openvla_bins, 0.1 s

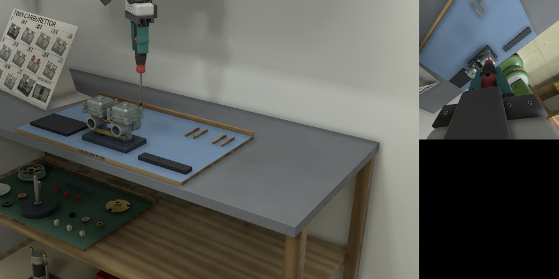R -188 -251 1600, -2 92 39, 44 36 -82, 31. Base. Camera 705, 2 -92 -39

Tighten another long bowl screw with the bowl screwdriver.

128 128 128 128 141 133 59 128 128 128
